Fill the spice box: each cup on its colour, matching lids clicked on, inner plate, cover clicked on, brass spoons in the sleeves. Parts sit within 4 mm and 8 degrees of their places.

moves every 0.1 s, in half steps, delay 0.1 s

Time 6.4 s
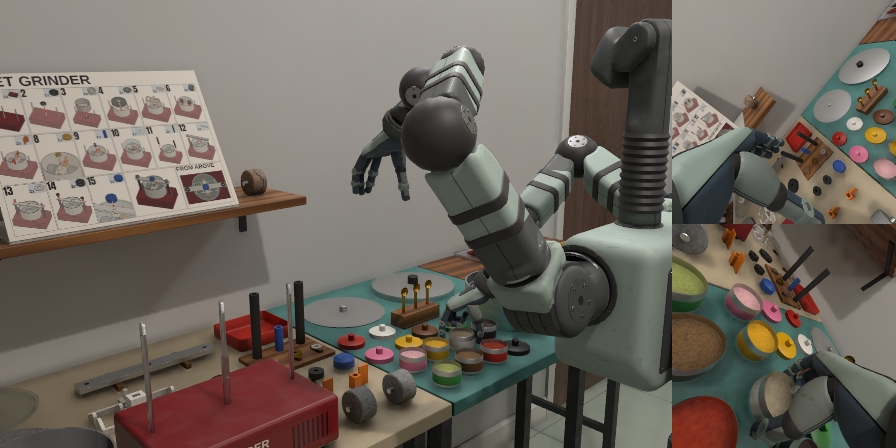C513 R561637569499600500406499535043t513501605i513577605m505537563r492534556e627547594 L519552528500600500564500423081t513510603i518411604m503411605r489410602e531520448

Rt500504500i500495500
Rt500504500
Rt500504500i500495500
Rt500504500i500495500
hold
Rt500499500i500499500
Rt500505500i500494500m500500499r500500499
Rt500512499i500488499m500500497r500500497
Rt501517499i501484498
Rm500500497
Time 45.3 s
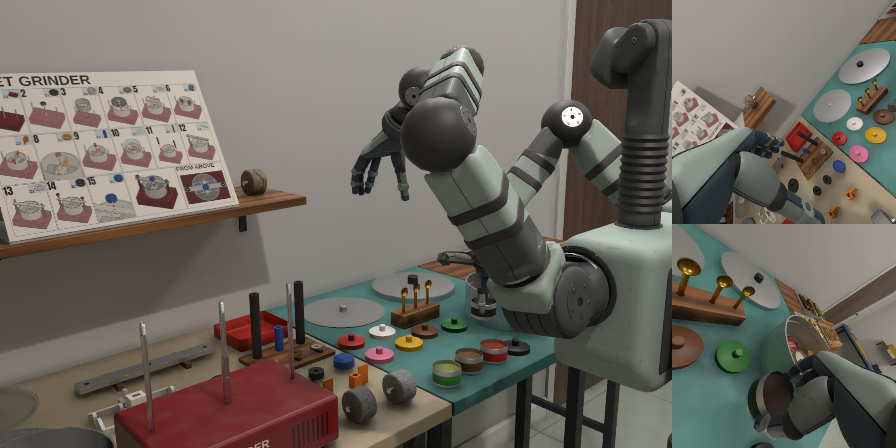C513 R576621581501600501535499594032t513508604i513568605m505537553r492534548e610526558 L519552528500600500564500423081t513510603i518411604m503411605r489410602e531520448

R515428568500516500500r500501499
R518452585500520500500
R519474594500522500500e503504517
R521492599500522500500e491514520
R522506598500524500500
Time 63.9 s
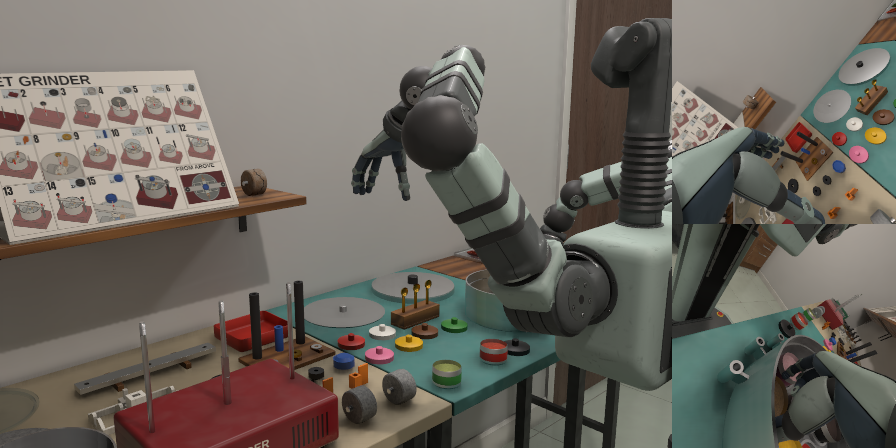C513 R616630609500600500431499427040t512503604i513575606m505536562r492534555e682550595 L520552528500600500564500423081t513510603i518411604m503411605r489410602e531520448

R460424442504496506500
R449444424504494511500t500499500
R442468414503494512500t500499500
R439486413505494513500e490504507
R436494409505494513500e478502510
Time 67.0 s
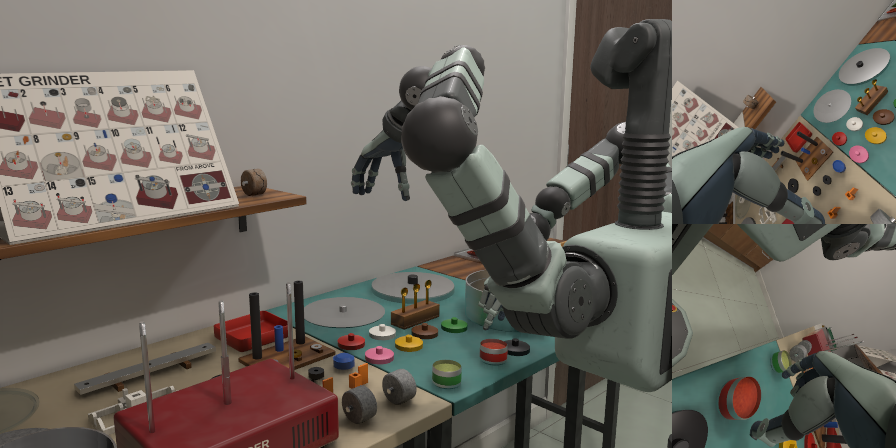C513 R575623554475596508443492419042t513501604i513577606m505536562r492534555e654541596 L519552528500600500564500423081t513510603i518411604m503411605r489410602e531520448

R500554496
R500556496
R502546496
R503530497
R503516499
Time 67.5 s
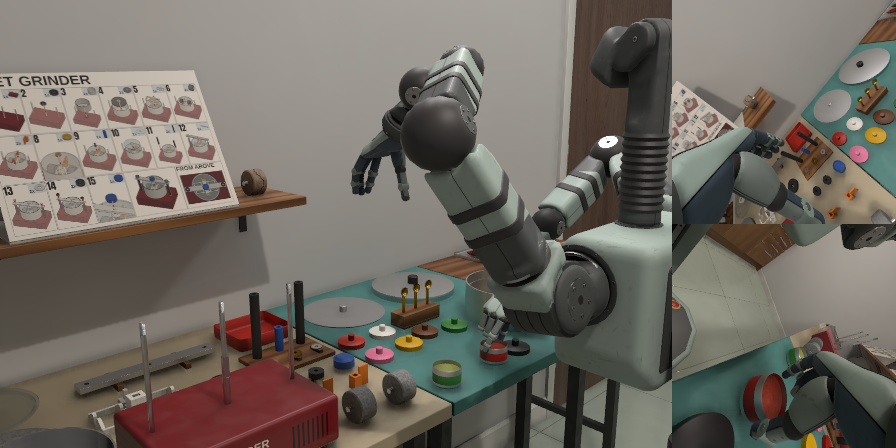C513 R575635553475597508443492419042t513501604i513577606m505536562r492534555e648549600 L519552528500600500564500423081t513510603i518411604m503411605r489410602e531520448

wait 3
Rt500503500i500498500
Rt500505500i500494500
Ri500496500
Rt500504500i500496500
Rt500504500i500496500
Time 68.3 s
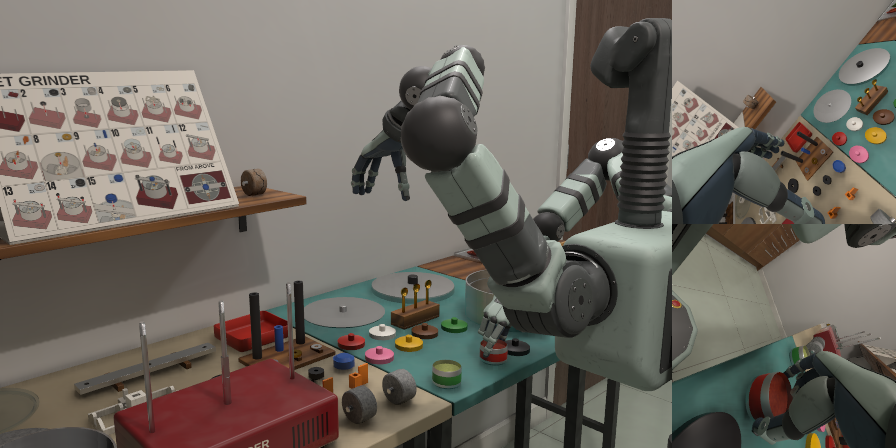C513 R575637553475597508443492418036t513506604i513572606m505536562r492534555e647550601 L519552528500600500564500423081t513510603i518411604m503411605r489410602e531520448

hold
Rt500499500i500501500
Rt500505500i500495500m500500499
Rt501512499i501488499m500500498r500500498
Rt501516499i501484499m500500497
Rm500500497r500500497
Rt501517498i501483498m500500497
Rm500500497r500500498
Rr500500498
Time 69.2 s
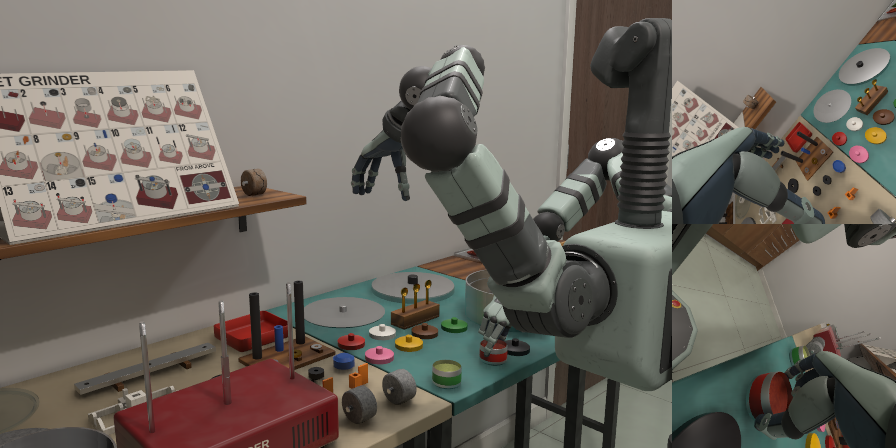C513 R575637553475597508443492419031t513509605i513569606m505536558r492534552e647550600 L519552528500600500564500423081t513510603i518411604m503411605r489410602e531520448

Rm500500497r500500498
R503488499
R501466498m500500498r500500498
R501438503
R505410509m500501498r500501498
R507400523500504500500
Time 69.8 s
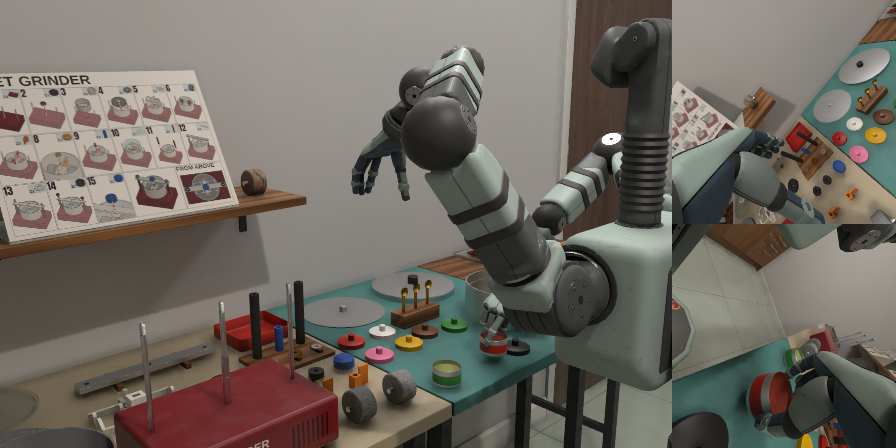C513 R575630553475597508443492419031t513509605i512569606m505536554r492534549e650546599 L519552528500600500564500423081t513510603i518411604m503411605r489410602e531520448

R514406542500510500500e575470475
R519428559500520500500e578490483
R522450572500530500500t500516498m500501500r499501499e574504487
R524470583500536500500
R528486594500538500500
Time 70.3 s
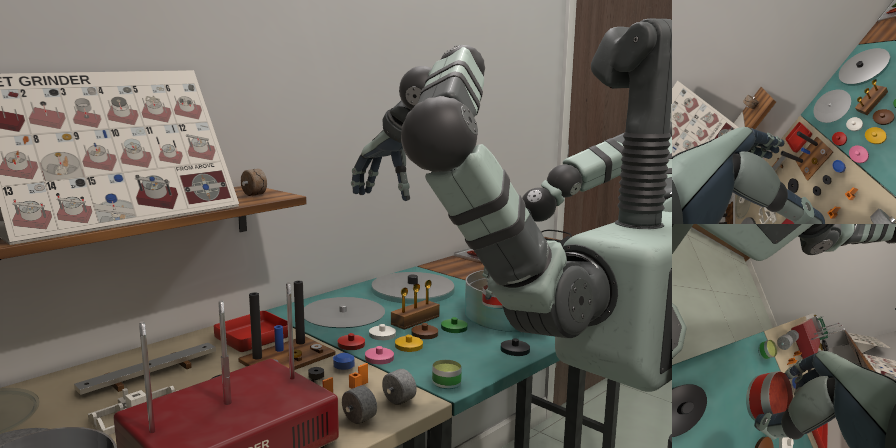C513 R579610565476596512432492427032t513509605i512569606m505537553r492535548e669539593 L519552528500600500564500423081t513510603i518411604m503411605r489410602e531520448

R531494602501540498500
R531498606501540498500
R530500608500540500500
R530500608502540501500
R532500609503540499500
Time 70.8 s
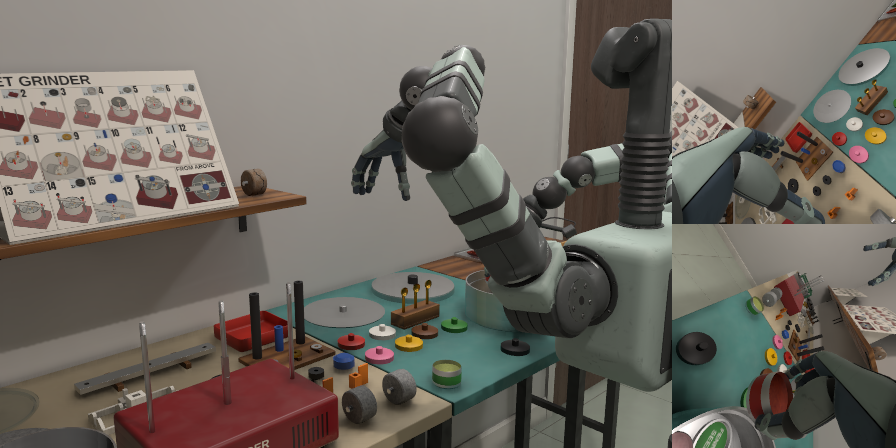C513 R586608592482597518411492455032t512509604i512569606m505538553r491536547e683545592 L519552528500600500564500423081t513510603i518411604m503411605r489410602e531520448

R531498606503540499500
R529500596501538498500
R526504589501540498500
R522506578500536500500e499512506
R519512564500526500500
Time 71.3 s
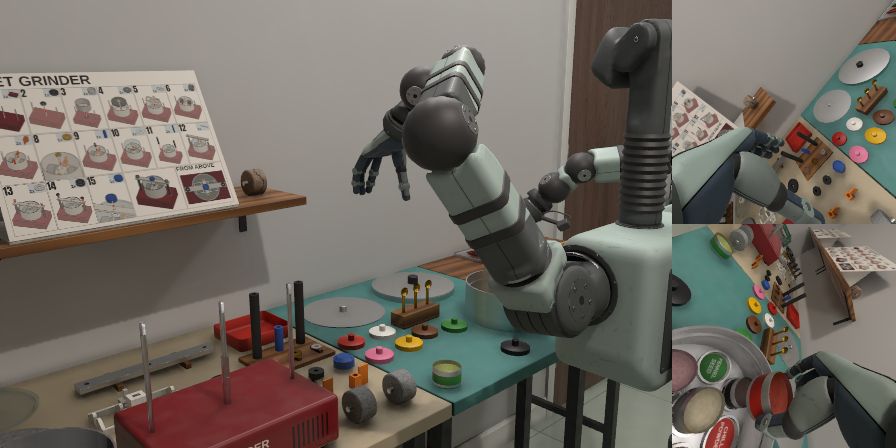C513 R594608619490597524401493489032t512509604i512569606m505538553r491536547e687548591 L520552528500600500564500423081t513510603i518411604m503411605r489410602e531520448

R515516549502514501500
R510520531
R506516516
R503508503
hold
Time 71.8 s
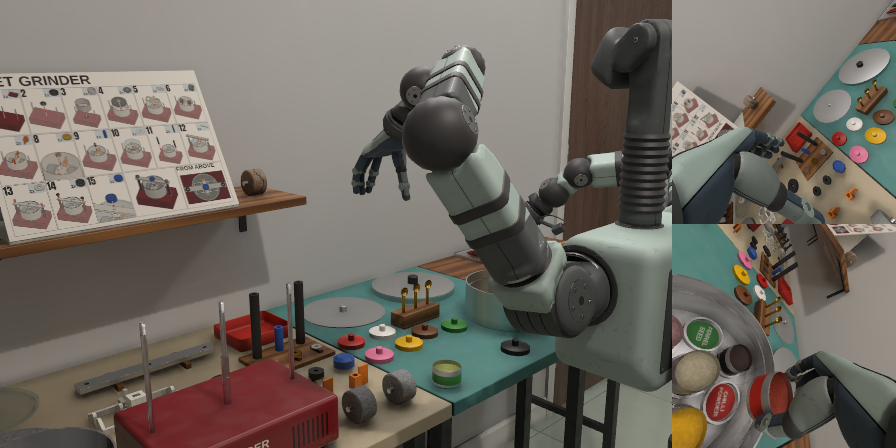C513 R597613631493597525400492501032t512509604i512569606m505538553r491536547e687551593 L520552528500600500564500423081t513510603i518411604m503411605r489410602e531520448

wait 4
R499496497
hold
R500496496
hold
hold
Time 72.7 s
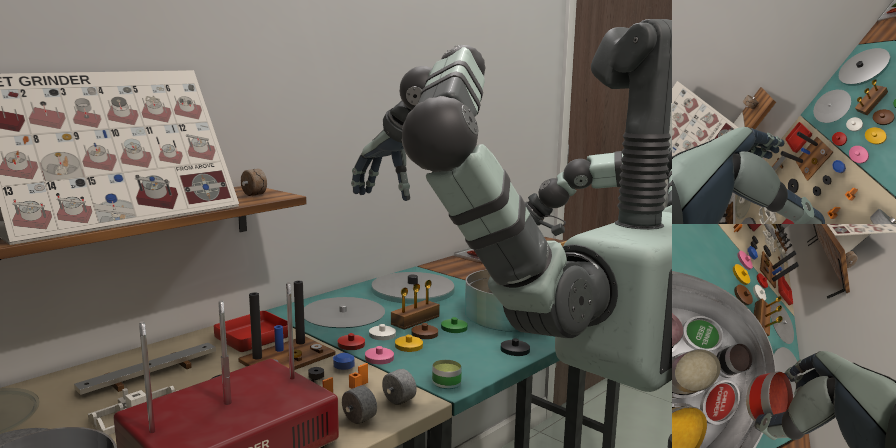C513 R597613631493596525400492501032t512509604i512569606m505538553r491536547e687551593 L519552528500600500564500423081t513510603i518411604m503411605r489410602e531520448

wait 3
R500516500
R500536500
R500556500
R501568498
R501564498
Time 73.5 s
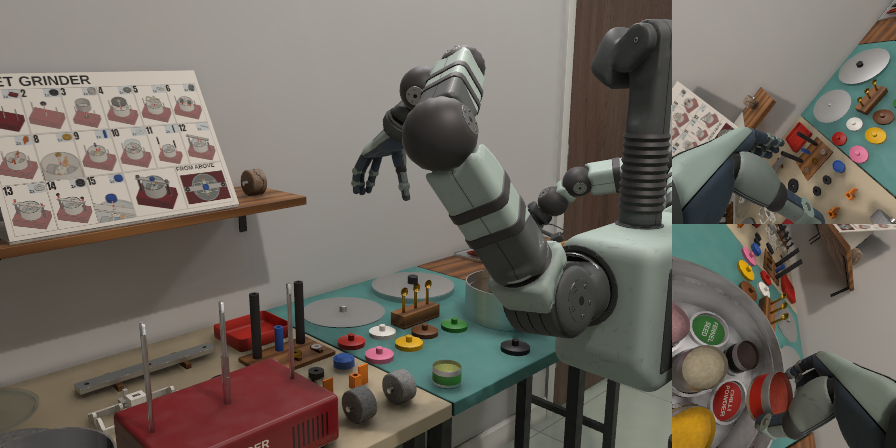C513 R597620631493597525400492501032t512509604i512569606m505538553r491536547e686553594 L519552528500600500564500423081t513510603i518411604m503411605r489410602e531520448

R501550498
R501536498
R502526496500502500500
R502520496
R502518496500500500500
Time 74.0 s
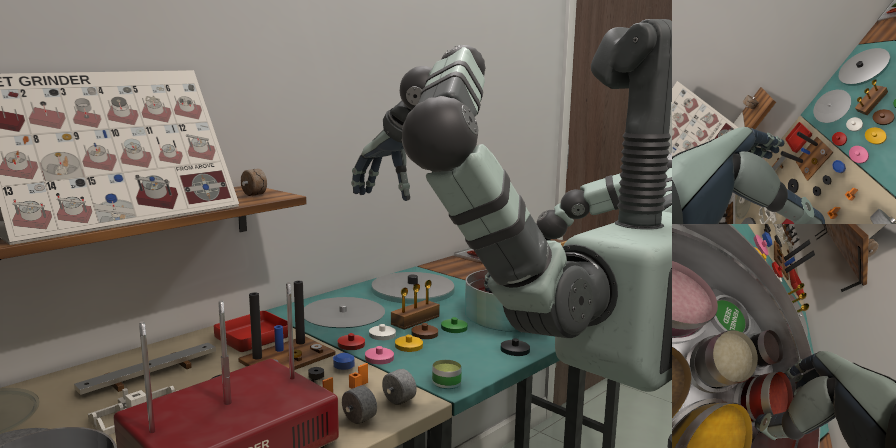C513 R597632631493597525400492501032t512509604i512569606m505538553r491536547e684558597 L520552528500600500564500423081t513510603i518411604m503411605r489410602e531520448

R501510498
hold
Rt504516498
hold
hold
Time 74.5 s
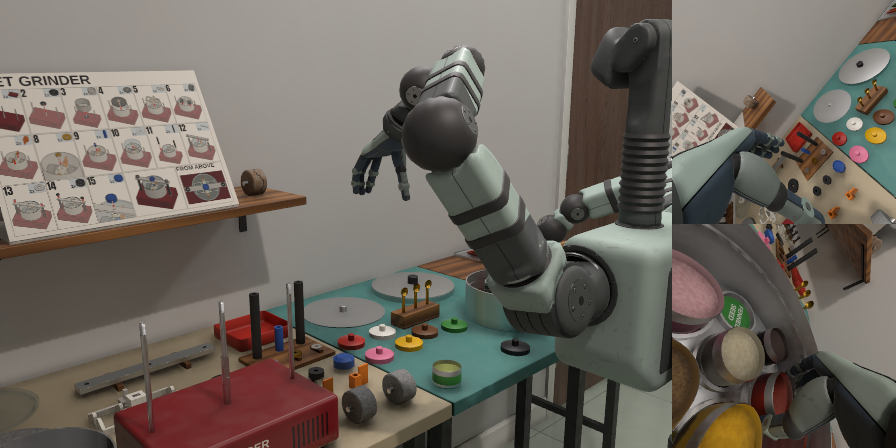C513 R597635631493597525400492501032t511509604i512570606m505538553r491536547e684558597 L519552528500600500564500423081t513510603i518411604m503411605r489410602e531520448

R498500499
R496498500
R496496500
R498498499
Rt500516498
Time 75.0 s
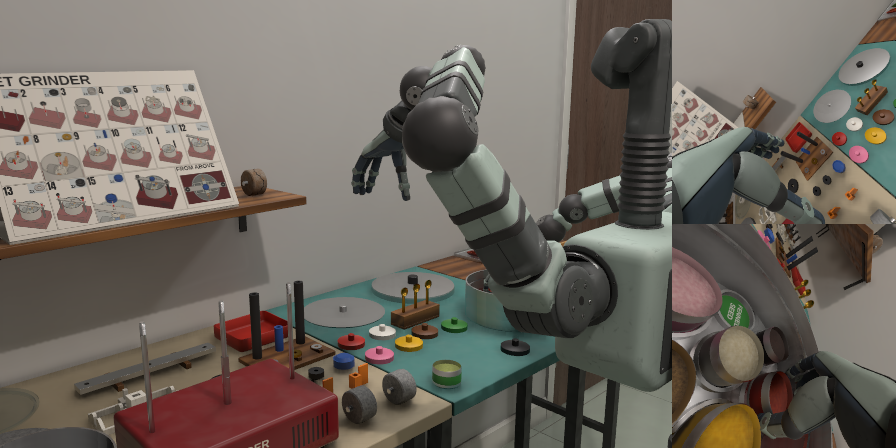C513 R596635632493597525400493501032t514509604i512570606m505538553r491536547e683558598 L519552528500600500564500423081t513510603i518411604m503411605r489410602e531520448

hold
hold
Rt500508499i501491499
Rt501500500i500500501
Ri500501500
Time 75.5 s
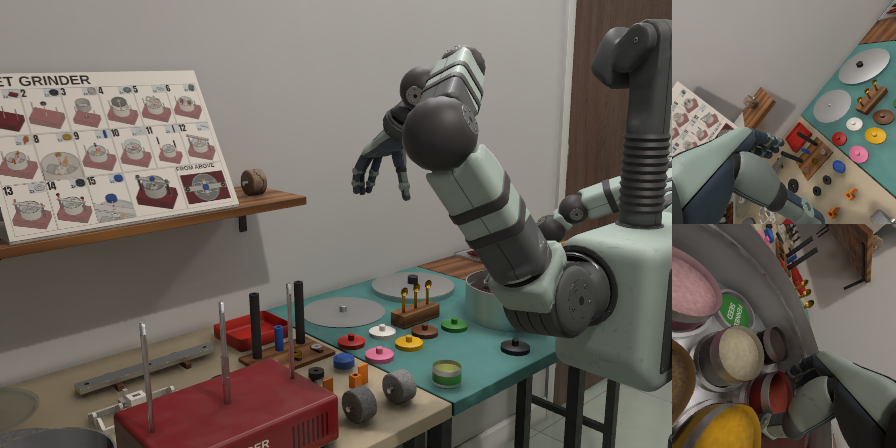C513 R596635632493597525400492501033t513508604i513569606m505538553r491536547e683558598 L520552528500600500564500423081t513510603i518411604m503411605r489410602e531520448

Rt501500500i500501500
Rt500499500i500501500
Ri500501500
Rt500496500i500504500
Ri500503500
Rt500496500i500502500
hold
R502486496t500499500
R500466496
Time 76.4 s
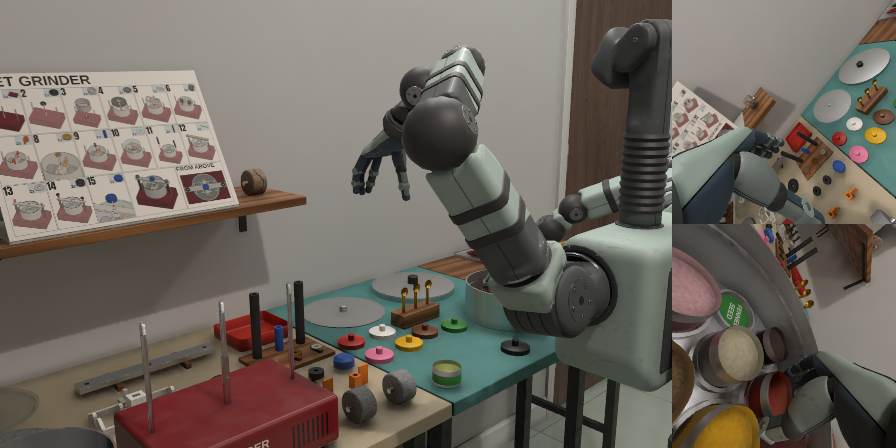C513 R596635632493597525400492501041t514503604i512575606m505538553r491536547e683558598 L519552528500600500564500423081t513510603i518411604m503411605r489410602e531520448

R496438489m500499502r500499502
R490414478t499501500m500499505r500499504e509472484
R480406458498500499500t499499500i500502499m500498506r500500505
R470418436496502498500m500499506r501499505
R460442418495502498500m500500505r501499504
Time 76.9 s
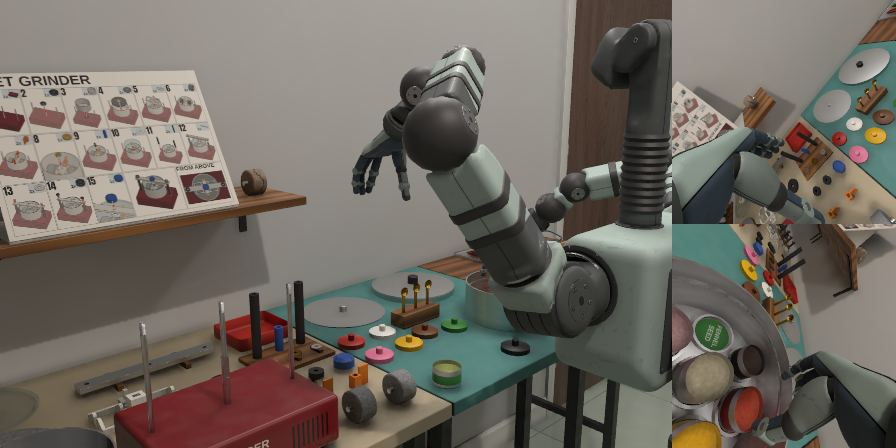C513 R594619627493597525400492501040t513503604i512575606m505537557r491535550e685552594 L520552528500600500564500423081t513510603i518411604m503411605r489410602e531520448

R453466406492502499500i500501500r500499503
R450484398492502499500r500500502
R452496397492502499500
R452498397492502499500r500500501
R450498396492502499500e427462496
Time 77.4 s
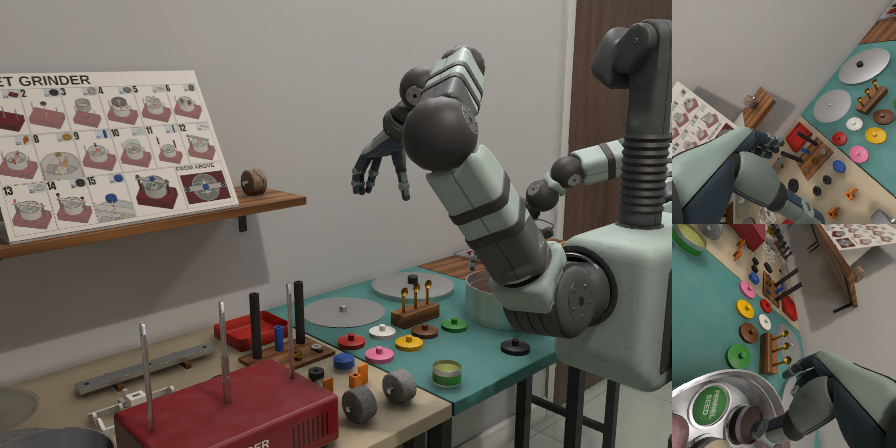C513 R583611604495598519400494504043t513501604i512577605m505537562r492534555e675541592 L519552528500600500564500423081t513510603i518411604m503411605r489410602e531520448

R450498396492502499500
R451498399492502499500
R451498399492502499500
R452498397492502499500
R451498399492504499500
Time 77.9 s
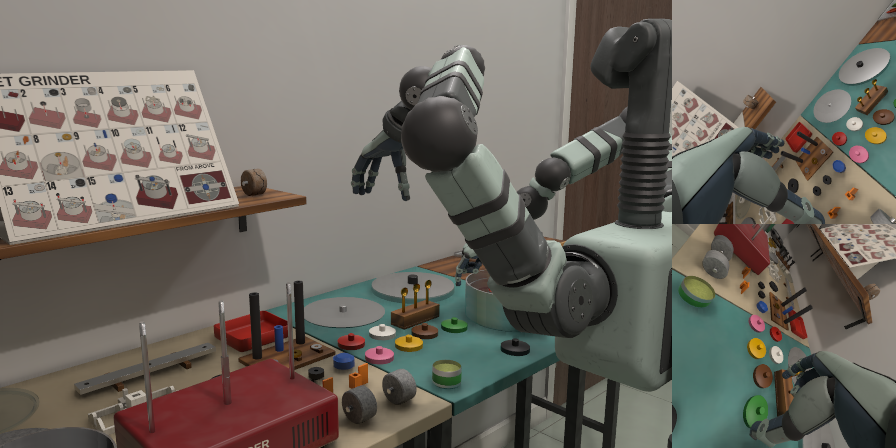C513 R570611577497599512400496506043t513501604i512577605m505537562r492534555e654530588 L519552528500600500564500423081t513510603i518411604m503411605r489410602e531520448

R450498396491504500500
R451498399491502500500e414482452
R451498399494502499500e416488449
R452504402492502499500e416492442
R452514402489502500500e419500441
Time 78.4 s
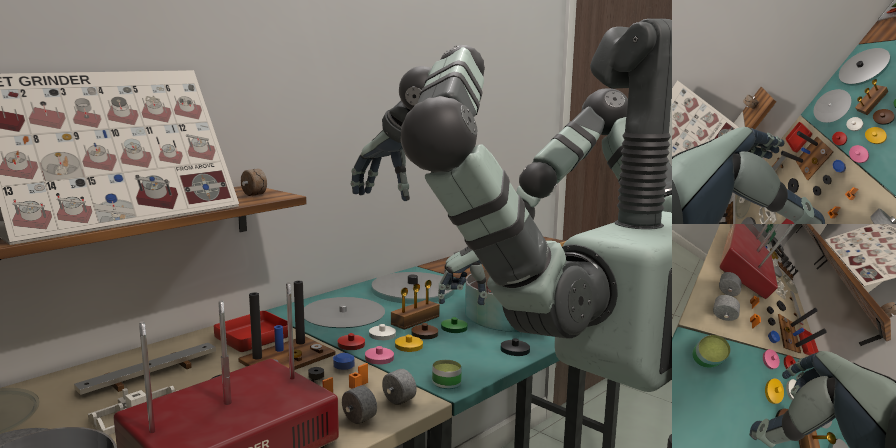C513 R557611550499600506400498509043t513501604i512577605m505537562r492534555e631523575 L519552528500600500564500423081t513510603i518411604m503411605r489410602e531520448

R460526414492502499500e425510448
R470540431496502500500
R481544459
R494538480
R500524496
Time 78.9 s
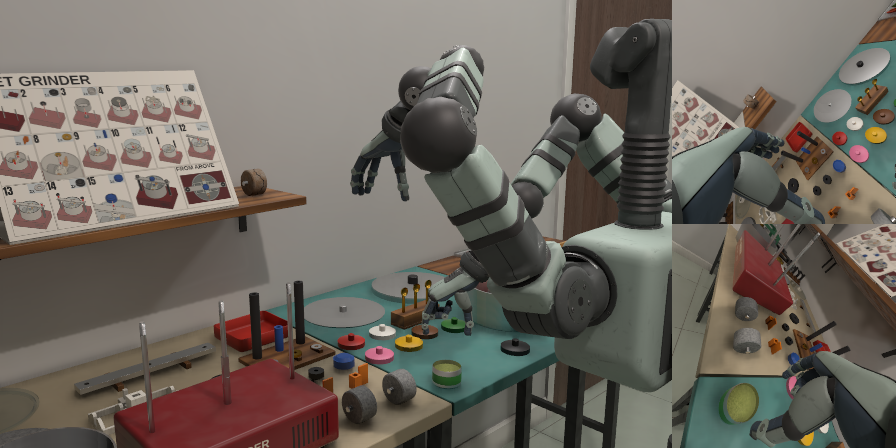C513 R547619530500600500401500510043t513501604i512577605m505537562r492534555e613525561 L519552528500600500564500423081t513510603i518411604m503411605r489410602e531520448

R503510499
hold
hold
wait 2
R504500502
R505500502
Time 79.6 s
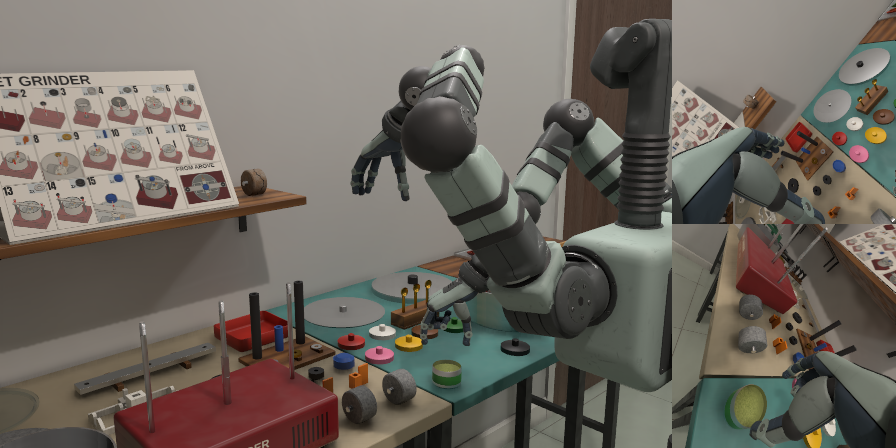C513 R547622529499600500401499510043t513501604i512577605m505537562r492534555e610527561 L519552528500600500564500423081t513510603i518411604m503411605r489410602e531520448

R505500502
hold
hold
hold
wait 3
R503518497
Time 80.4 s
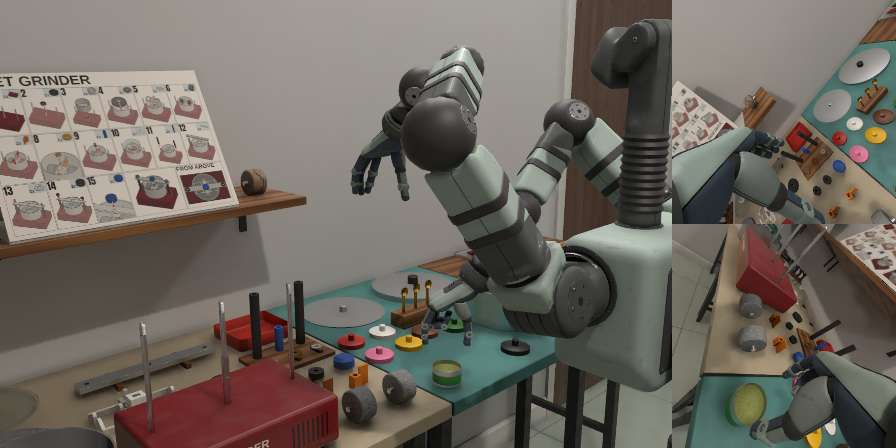C513 R547622530500600500401500510043t513501604i512577605m505537562r492534555e610527561 L519552528500600500564500423081t513510603i518411604m503411605r489410602e531520448

R504538495
R504554495
R504554495
R505546498
R505532498
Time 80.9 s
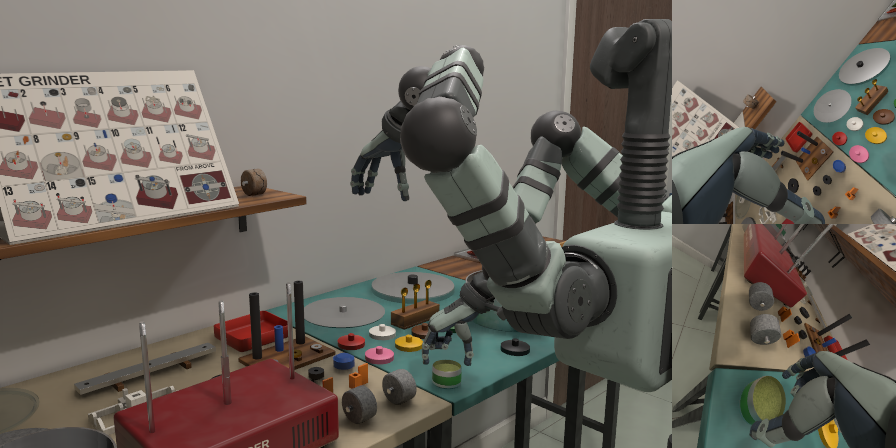C513 R548633529500600500401500510043t513501604i512577605m505537562r492534555e604532560 L519552528500600500564500423081t513510603i518411604m503411605r489410602e531520448

R503516499
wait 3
Rt499503500i500496500
Rt499505500i500494500
Rt500505500
Rt500505500i500495500
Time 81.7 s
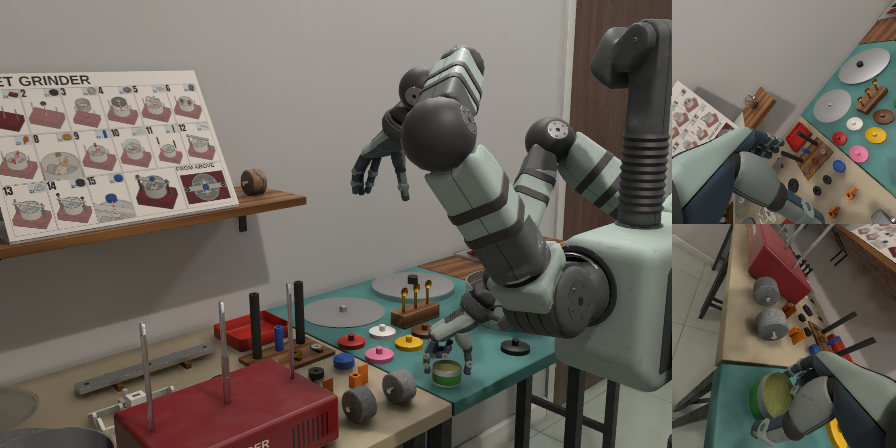C513 R548636529499600500401499510039t512503604i512574605m505537562r492534555e601535560 L519552528500600500564500423081t513510603i518411604m503411605r489410602e531520448

Rt500504500i500496500
Rt500504500
Ri501496500
Rt501509500i501490500m500500498r500500498
Rt501515499i501484498m500500497
Ri501484498r500500497
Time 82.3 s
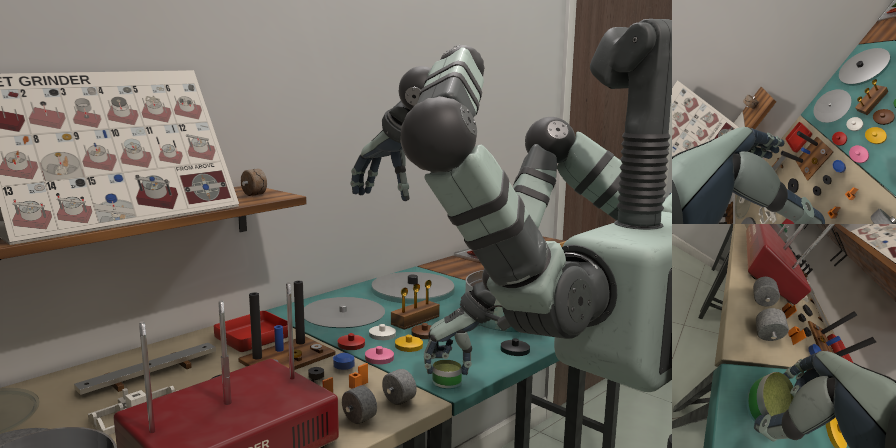C513 R548636529499600500401499510033t512507604i513569605m505537561r492534555e601535560 L519552528500600500564500423081t513510603i518411604m503411605r489410602e531520448

Rt501517498i501483497m500500497
Rr500500498
Rm500500497r500500498
Ri502484498r500500498
hold
R502488501m500500498r500500498
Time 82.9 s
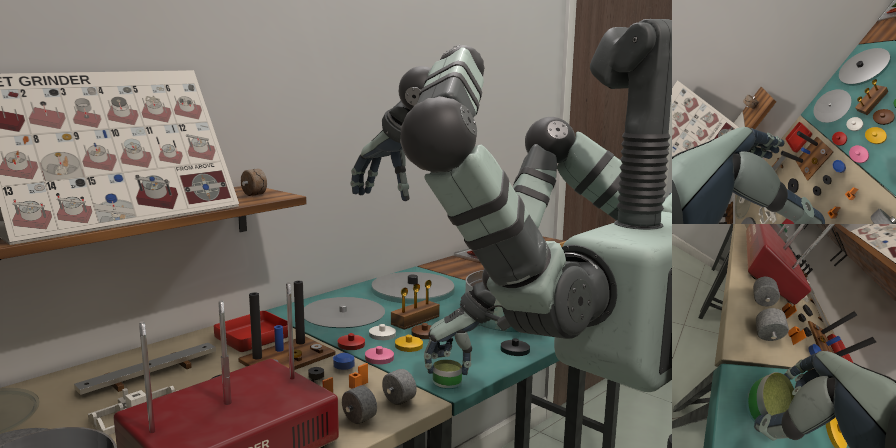C513 R548636529499600500401499510032t513508604i512568605m505537556r492534551e601535560 L519552528500600500564500423081t513510603i518411604m503411605r489410602e531520448

R502468501
R505440504
R507412508i502483498m500501498r500501498
R513402519500502500500e569450518
R522406534500506500500e576456526
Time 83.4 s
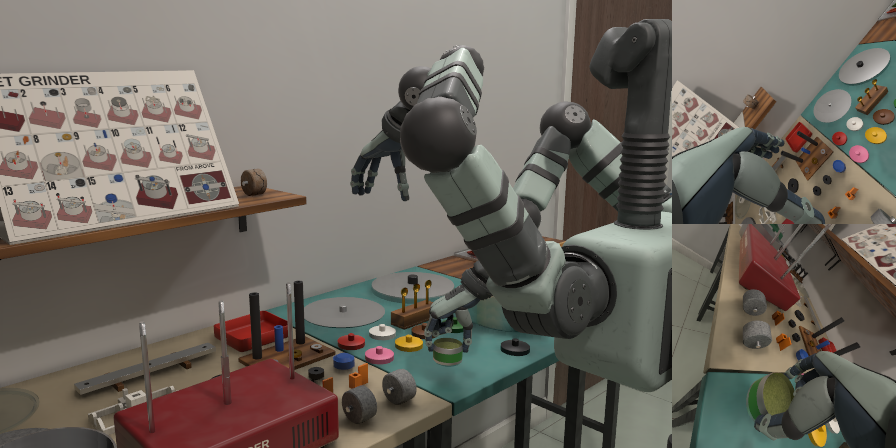C513 R548623530499600500401499510032t513508604i513569605m505537554r492534548e609528561 L519552528500600500564500423081t513510603i518411604m503411605r489410602e531520448

R528426550500516500500
R533448559500528500500r500501499
R537470568501536498500
R543482579500538500500
R547492585500538500500
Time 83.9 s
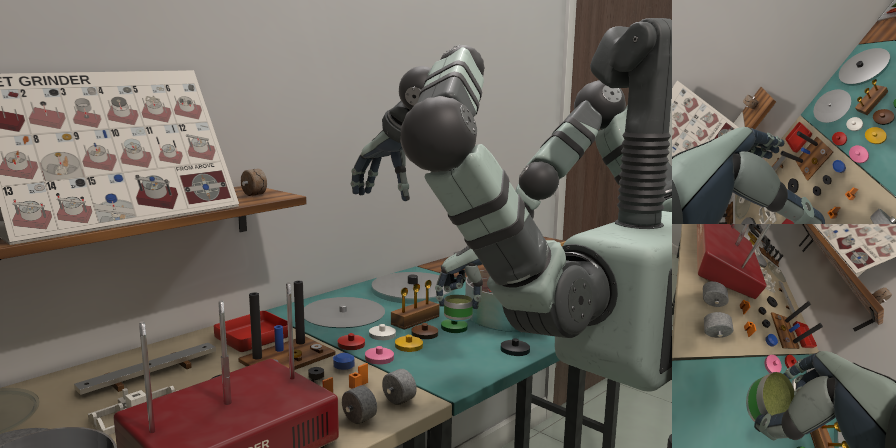C513 R556608545500600500405500531032t513508604i513569605m505538553r491536547e626519565 L519552528500600500564500423081t513510603i518411604m503411605r489410602e531520448

R551496591500538500500
R551500591500538500500
R550500593500538500500e541506530
R551500591501538498500e540510529
R551498591501538498500
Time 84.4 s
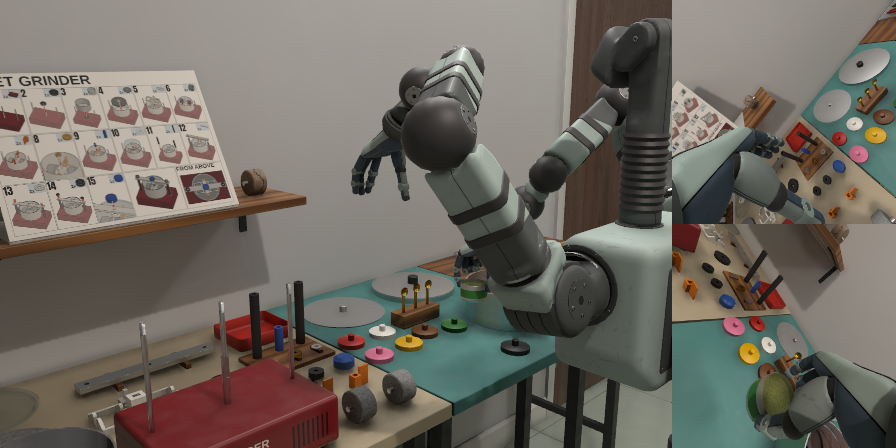C513 R568608569499600500421500561032t513508604i513568605m505538553r491536547e638518571 L519552528500600500564500423081t513510603i518411604m503411605r489410602e531520448

R549498590503538499500
R548500588502538501500
R544502582500538500500
R541504574500538500500
R535506564501534498500
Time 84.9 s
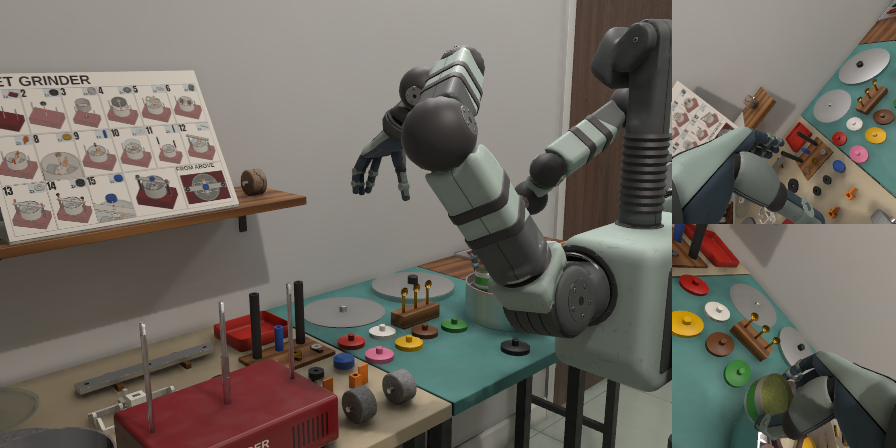C513 R580608592500600500447500585032t513508604i513568605m505538553r491536547e647520577 L519552528500600500564500423081t513510603i518411604m503411605r489410602e531520448

R531510553503524499500
R525514542502512501500
R518520528
R510518516500502500500
hold
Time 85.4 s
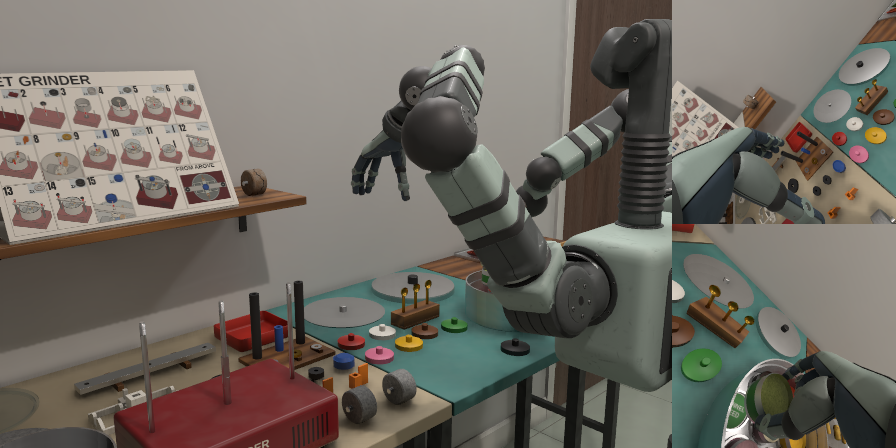C513 R586612603500600500460500591032t513508604i513568605m505538553r491536547e650523581 L519552528500600500564500423081t513510603i518411604m503411605r489410602e531520448

hold
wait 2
R503498499
Rt502517498
hold
hold
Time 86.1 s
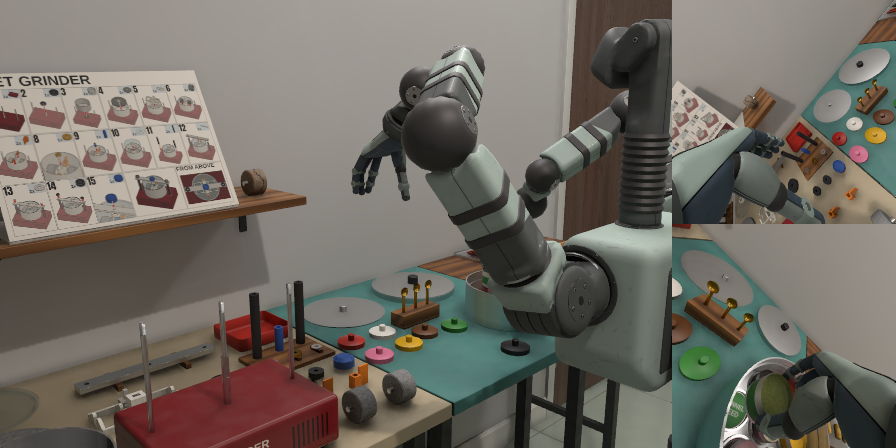C513 R586613604500600500460500592032t513508604i513568605m505538553r491536547e649524581 L519552528500600500564500423081t513510603i518411604m503411605r489410602e531520448

hold
hold
hold
R499498497
hold
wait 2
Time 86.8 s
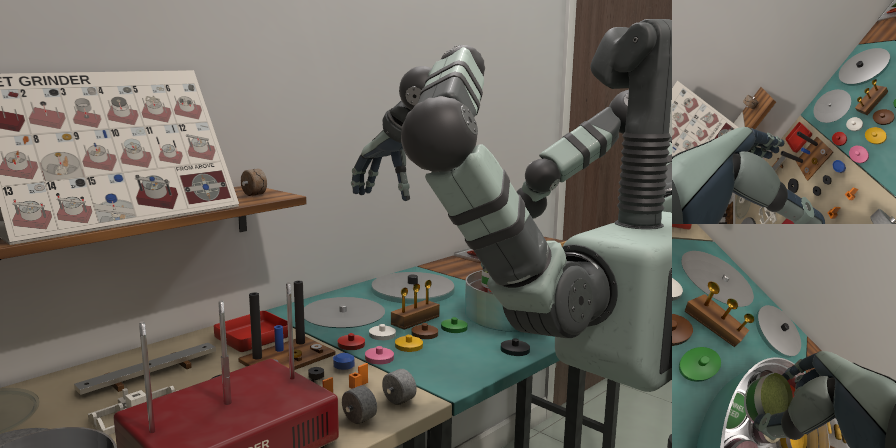C513 R586613604500600500460500592032t513508604i513568605m505538553r491536547e649524581 L519552528500600500564500423081t513510603i518411604m503411605r489410602e531520448

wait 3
R502516496e492512514
R502534496
R503556497
R503566499
R503562499
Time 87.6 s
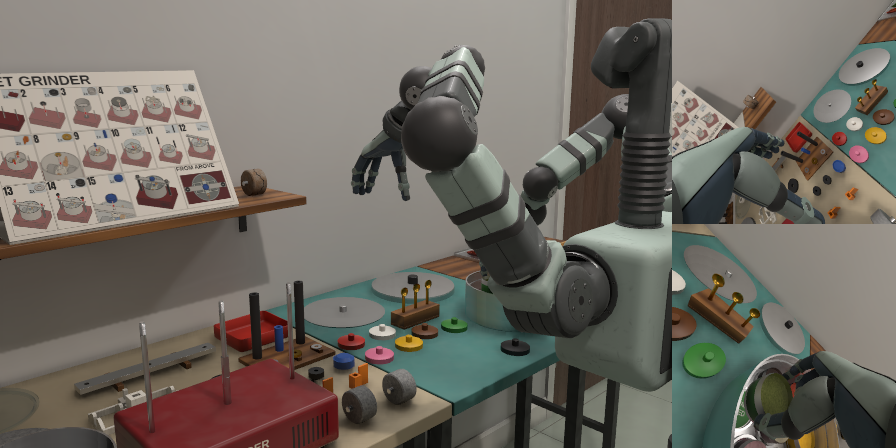C513 R586619603500600500460500592032t513508604i513568605m505538553r491536547e646527584 L519552528500600500564500423081t513510603i518411604m503411605r489410602e531520448

R501550498
R503536497
R503526497
R501520498
R500516500
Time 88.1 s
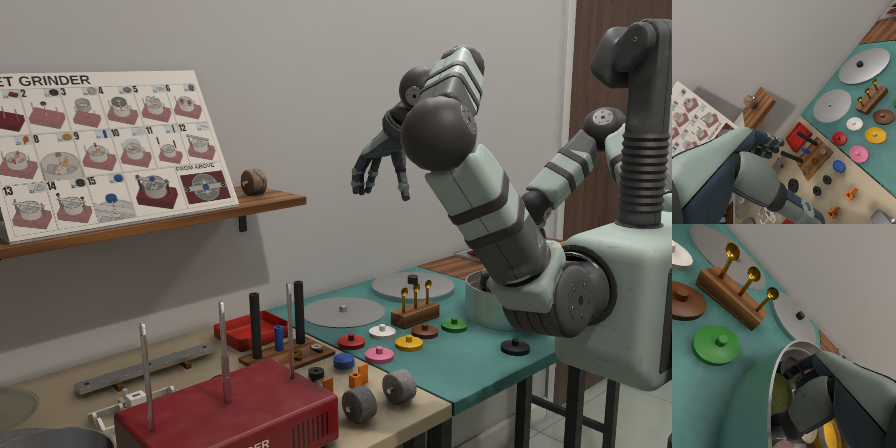C513 R586632603500600500460500592032t513508604i513568605m505538553r491536547e639533588 L519552528500600500564500423081t513510603i518411604m503411605r489410602e531520448

R503510499
R502506496
hold
hold
R503500499
R504500502
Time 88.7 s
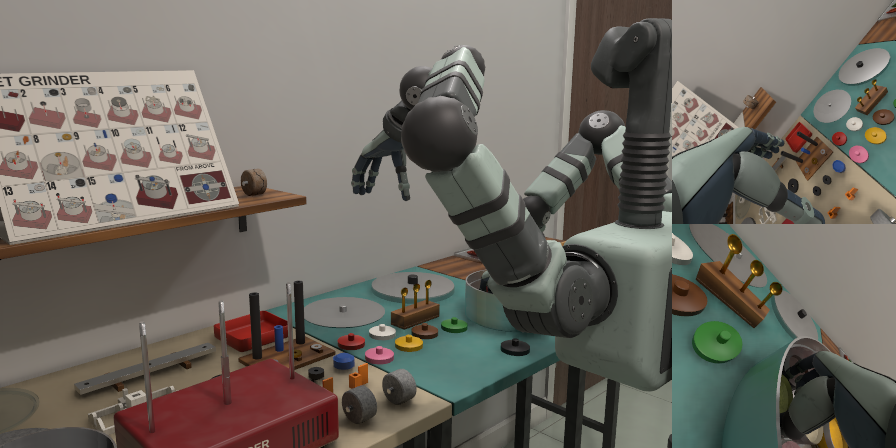C513 R586634604500600501460499592032t512509604i513569605m505538553r491536547e637534589 L519552528500600500564500423081t513510603i518411604m503411605r489410602e531520448

R504502502
hold
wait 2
R504502502
R505500502
hold
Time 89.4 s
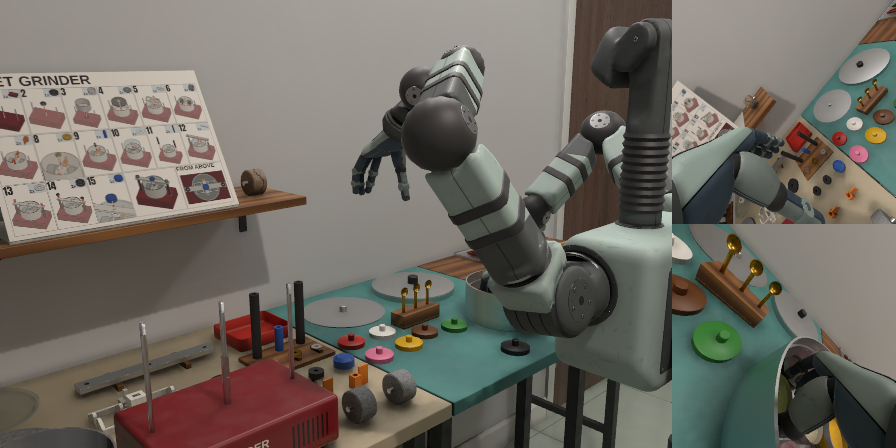C513 R586634604500600500460500592032t513508604i513569605m505538553r491536547e638534590 L519552528500600500564500423081t513510603i518411604m503411605r489410602e531520448

R504502502
hold
hold
Rt500513499i500487498
Rt500504500i500496500
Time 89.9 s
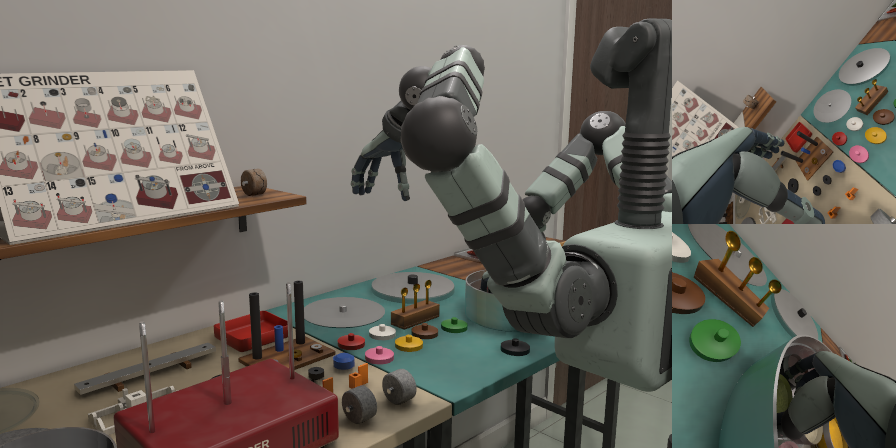C513 R587634604500600500460500592032t514508604i513568605m505538553r491536547e638535590 L519552528500600500564500423081t513510603i518411604m503411605r489410602e531520448

Rt500499500i500501500
hold
Ri500501500
Rt500499500i500501500
Rt500497500i500503500
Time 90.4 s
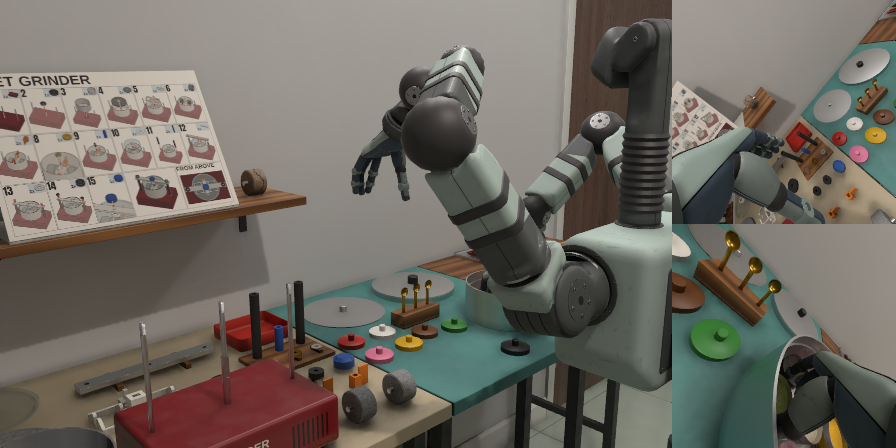C513 R587634604500600500460500592035t514506604i513570605m505538553r491536547e638535590 L519552528500600500564500423081t513510603i518411604m503411605r489410602e531520448

Rt499496500i500505500m500499503r500499502
Rt499497500i500504500m500500505r500498505
Rt499499500m500500505r500498506
Rt499501500i500502500m500500505r500499505
Rm500499504r500500504
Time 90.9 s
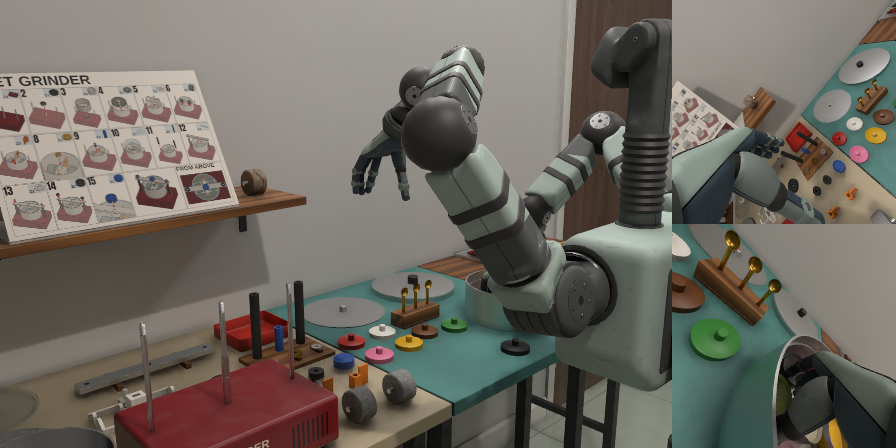C513 R587634604500600500460500592040t514502604i513574606m505537557r492534551e639535590 L519552528500600500564500423081t513510603i518411604m503411605r489410602e531520448

R500496500m500499504r500500503
R500484500i499502499
R501468498
R503450499i500502499
R503436499i500501500
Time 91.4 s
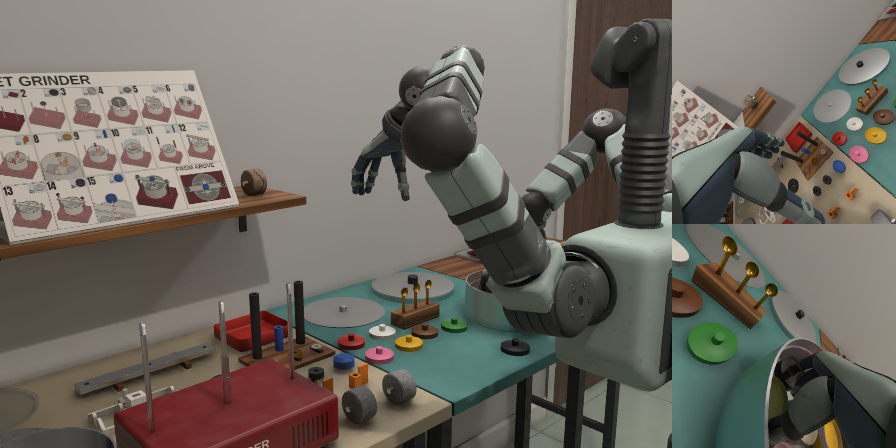C513 R587631605500600500460500592040t513503604i512575605m505536562r492534555e640533589 L519552528500600500564500423081t513510603i518411604m503411605r489410602e531520448

R501436498i500500501e537474482
R501446498i500499501e531480485
R500462500
R500476500
R501488498
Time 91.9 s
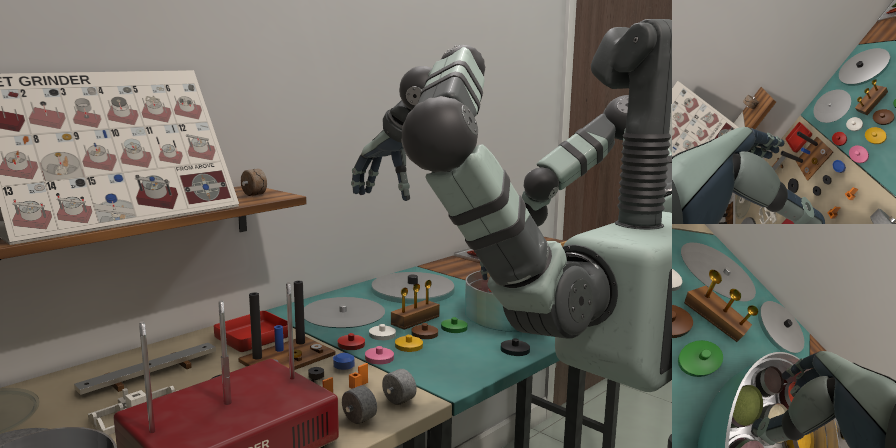C513 R587617605500600500460500592040t513503604i512575606m505536562r492534555e648526584 L519552528500600500564500423081t513510603i518411604m503411605r489410602e531520448

hold
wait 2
Ri500501500m500500501
Rt500497500i502504500m499501510
Rt500492500i505509500m498512529
R503498499t500488499i505511499m499531539
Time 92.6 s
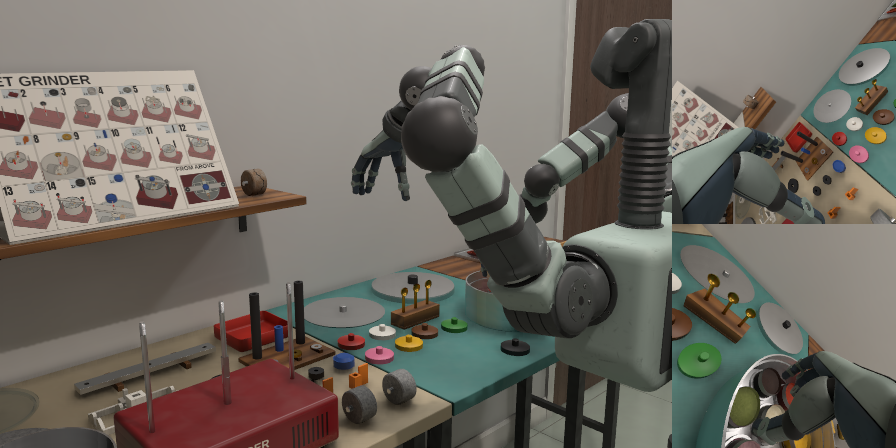C513 R587616604500600500460500592040t513503604i513576606m505536565r492534555e649526583 L519552528500600500564500423081t513510603i518411604m503411605r489410602e531520448

Rt500489499i506510499m500549532
Rt500493499m501542516
Rm502527502
Rm501511499
hold
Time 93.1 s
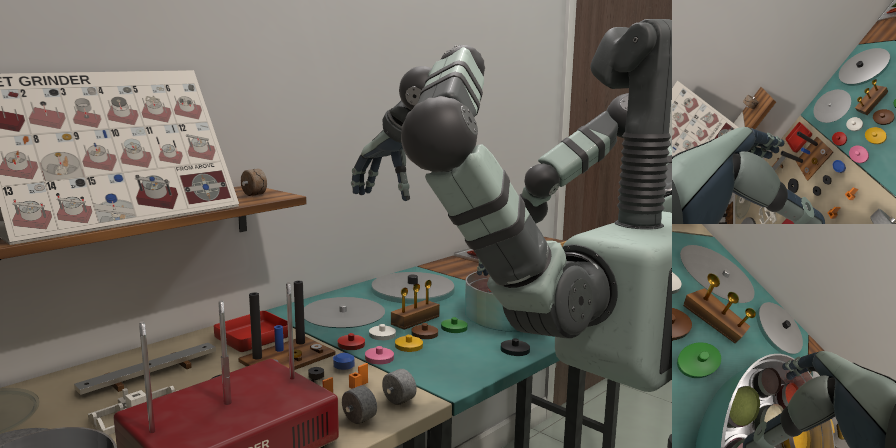C513 R587616604500600500460500592080t513490603i520588605m505586606r492534555e649526583 L519552528500600500564500423081t513510603i518411604m503411605r489410602e531520448

R491498496500496500500t500503501i500496501m500496500
R475498491500488500500t500506501i500493501m500492500
R455500484500478500500t500509501i500491500m500489500
R436500477500468500500t500511501i500493499m500489500
R425502472500462500500t500511500i500496498m500489500
